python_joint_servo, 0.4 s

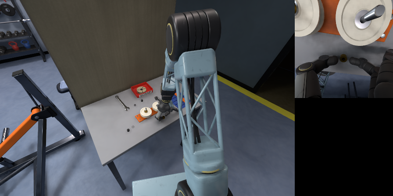R joints -7 31 -11 122 12 28 46, 602 -27 11, 0 0 -100, 51 -86 0, 30, tips 0 -28 158, 30 122 159, 0 25 160, -30 124 157. Torso joints 482. Camera 22 191 788, 72 -11 -69, -15 -99 0
arm.servo_j([-0.115, 0.548, -0.194, 2.126, 0.212, 0.488, 0.799])
arm.gripper.move(0.030)
arm.move_thumb(0.000, -0.028, 0.158)
arm.move_index(0.030, 0.122, 0.159)
arm.move_middle(0.000, 0.025, 0.160)
arm.move_ring(-0.030, 0.124, 0.157)
torso.move(0.482)

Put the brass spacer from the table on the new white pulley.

arm.servo_j([-0.115, 0.546, -0.194, 2.127, 0.212, 0.487, 0.798])
arm.gripper.move(0.021)
arm.move_thumb(0.000, -0.024, 0.158)
arm.move_index(0.030, 0.125, 0.157)
arm.move_middle(0.000, 0.020, 0.160)
arm.move_ring(-0.030, 0.125, 0.156)
